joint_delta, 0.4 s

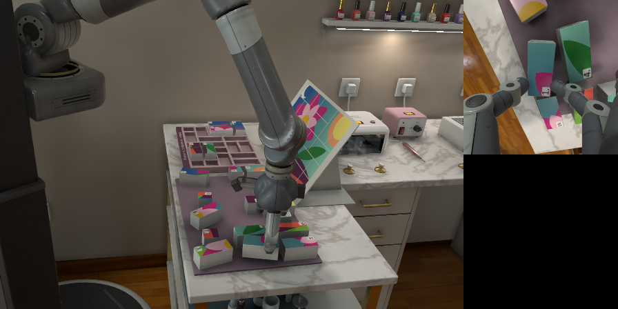R joints 58 59 -9 91 6 37 -125, 309 -532 71, 1 0 -100, 78 63 1, 32, tips 0 -30 175, 30 113 166, 0 25 177, -30 113 167. Torso joints 868. Base. Camera -403 -1050 717, 66 61 -44, 70 -71 6

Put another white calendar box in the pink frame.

R487445496527475534494485t500509497i500489507m500487496r500489506
